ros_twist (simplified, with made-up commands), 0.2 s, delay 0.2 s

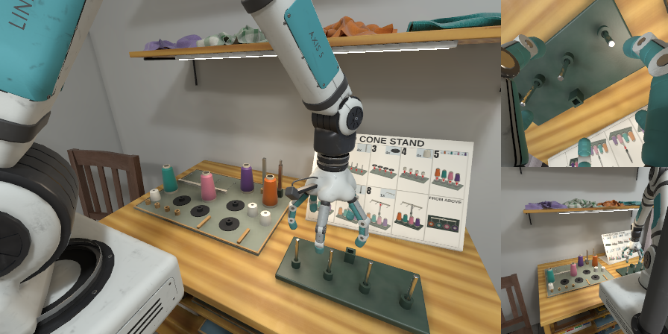R 458 -254 144, 1 -3 -100, 100 0 1, 130, tips 0 -73 147, 69 -23 147, 43 59 147, -43 59 147, -69 -23 147. Base. Camera 11 -301 490, 80 43 -42, 46 -89 -3

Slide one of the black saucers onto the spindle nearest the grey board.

twist: {linear: {x: 0.018, y: 0.237, z: -0.012}, angular: {x: 0.00, y: 0.00, z: 0.00}}
gripper: {position: 0.102}
thumb: {thumb_x: 0.000, thumb_y: 0.023, thumb_z: 0.000}
index: {index_x: -0.032, index_y: 0.007, index_z: 0.000}
middle: {middle_x: -0.019, middle_y: -0.028, middle_z: 0.000}
ring: {ring_x: 0.016, ring_y: -0.028, ring_z: 0.000}
little: {little_x: 0.032, little_y: 0.010, little_z: 0.000}
cmd_vel: {linear: {x: 0.000, y: 0.000}, angular: {z: 0.00}}
